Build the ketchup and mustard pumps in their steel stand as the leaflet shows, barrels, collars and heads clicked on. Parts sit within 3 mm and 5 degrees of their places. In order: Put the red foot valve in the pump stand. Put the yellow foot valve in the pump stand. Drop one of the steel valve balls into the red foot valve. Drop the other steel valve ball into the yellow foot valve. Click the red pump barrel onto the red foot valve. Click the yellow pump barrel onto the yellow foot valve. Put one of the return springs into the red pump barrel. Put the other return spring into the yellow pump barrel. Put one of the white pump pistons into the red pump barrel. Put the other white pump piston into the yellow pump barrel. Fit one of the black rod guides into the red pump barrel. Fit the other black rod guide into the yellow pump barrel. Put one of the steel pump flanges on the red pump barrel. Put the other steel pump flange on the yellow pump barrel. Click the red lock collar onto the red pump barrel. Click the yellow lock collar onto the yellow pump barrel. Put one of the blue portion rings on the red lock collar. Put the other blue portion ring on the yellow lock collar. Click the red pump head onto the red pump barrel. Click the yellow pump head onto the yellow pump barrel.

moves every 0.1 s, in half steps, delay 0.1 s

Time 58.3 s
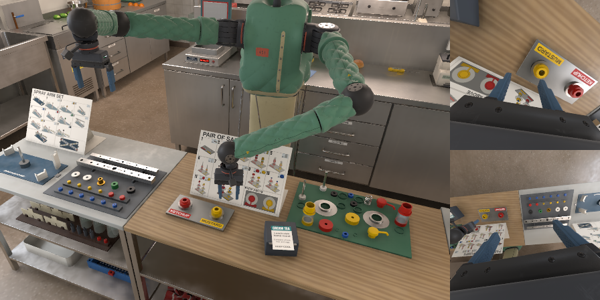C534 R390624520500600500403500523110e380596644 L507737511500600499400500508056e621636534

L611492491e584496506
L611494491e582498510
L615496493501502498500e585498513
L615496493501504498500e582498516
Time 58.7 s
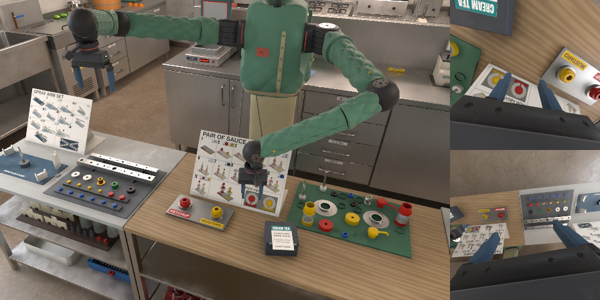C534 R390624520500600500403500523110e380596644 L530736508500600499400500509056e642632535

L618496492500504500500e589498521
L613494492e582494522
L613496494502502501500e576498525
L613496494503504499500e577500529
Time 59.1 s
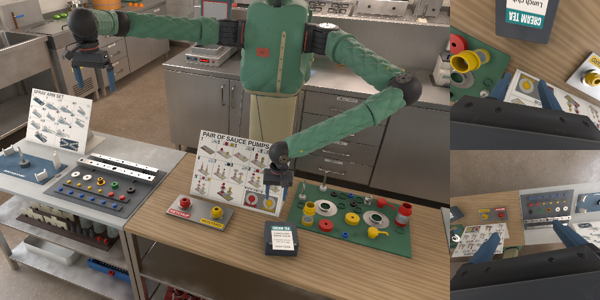C534 R390624520500600500403500523110e380596645 L554736507500600499401500512056e663630540

L614496495501504498500e578496532
L616496495e580498537
L614496496500502500500e572498536
L616494495500504500500e576494542
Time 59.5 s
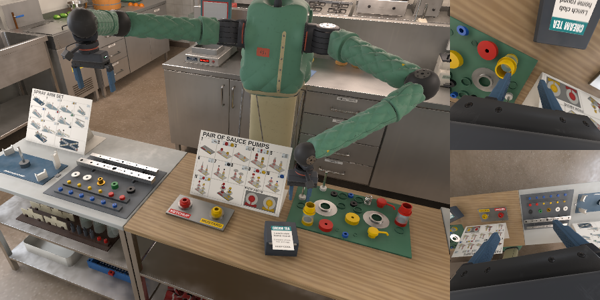C534 R390624520500600500403500523110e380596645 L577735505500600500401500514056e682628548

L616498497e573502545
L612494496500502500500e566498544
L615498499500502500500e564496545
L615498499500504500500e561496546
